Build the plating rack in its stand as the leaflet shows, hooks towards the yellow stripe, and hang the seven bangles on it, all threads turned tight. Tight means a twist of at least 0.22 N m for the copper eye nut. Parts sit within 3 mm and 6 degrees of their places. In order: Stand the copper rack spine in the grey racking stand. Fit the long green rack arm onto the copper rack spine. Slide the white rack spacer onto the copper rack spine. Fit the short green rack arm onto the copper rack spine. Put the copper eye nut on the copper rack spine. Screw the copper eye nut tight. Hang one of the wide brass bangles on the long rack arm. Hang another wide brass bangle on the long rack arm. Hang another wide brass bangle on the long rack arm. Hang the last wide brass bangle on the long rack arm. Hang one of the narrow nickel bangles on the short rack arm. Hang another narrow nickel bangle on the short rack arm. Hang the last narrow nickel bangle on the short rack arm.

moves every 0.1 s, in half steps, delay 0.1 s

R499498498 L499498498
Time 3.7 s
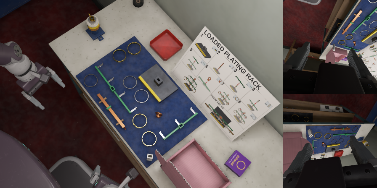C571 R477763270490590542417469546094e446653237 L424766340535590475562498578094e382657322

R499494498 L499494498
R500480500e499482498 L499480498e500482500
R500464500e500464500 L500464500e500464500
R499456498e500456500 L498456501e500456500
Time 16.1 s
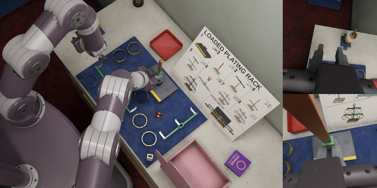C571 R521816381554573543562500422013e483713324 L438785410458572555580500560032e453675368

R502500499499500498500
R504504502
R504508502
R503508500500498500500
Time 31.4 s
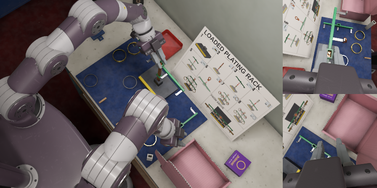C571 R542801308551585492485500401031e505683302 L523788380544572446422501438017e462697377

L499546498
L499556498
L499556498
L499556498
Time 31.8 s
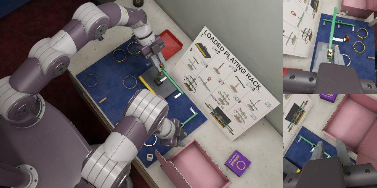C571 R542801308551585492485500401031e505683302 L523797380543572445421500438017e463704378

L499554498
L499552498
L499548498
L499534498
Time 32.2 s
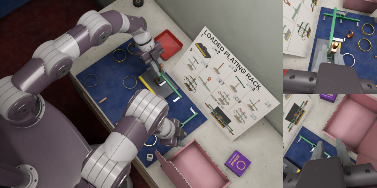C571 R542801308551585492485500401031e505683302 L523810380543572445421500438017e464716379

L499518498
L498506497
hold
hold
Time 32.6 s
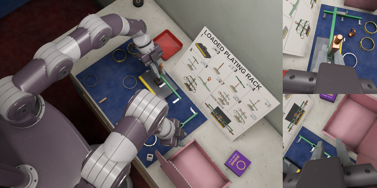C571 R542801308551585492485500401031e505683302 L523813380544572445422501438017e464720379

hold
R487478489 L499504498500500500515
R473454477
R462432468
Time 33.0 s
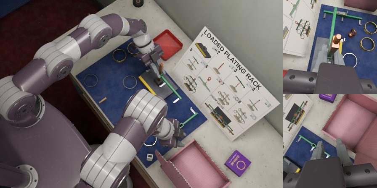C571 R540798307551585492485500401031e504681301 L523813380544571445422500438030e464721379

R454420462 L496494501
R449414458 L483480515
R453420460 L473468530
R468452474 L479474523
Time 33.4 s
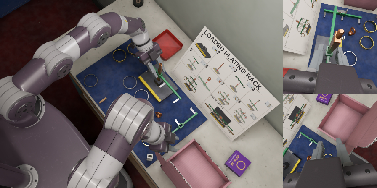C571 R531781299552585493485501401031e495665293 L521811382544571445422501438032e463720380

R489484488 L492490509
Le495512494
Le492516489
Le491516487
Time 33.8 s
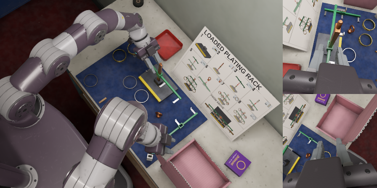C571 R529777297551585492485500401031e491660289 L519810385544571445422501438032e461719381

Le489518486
Le488524484
R494490495 L493494500498498501500e486518488
R477460482 L470478510494490505500
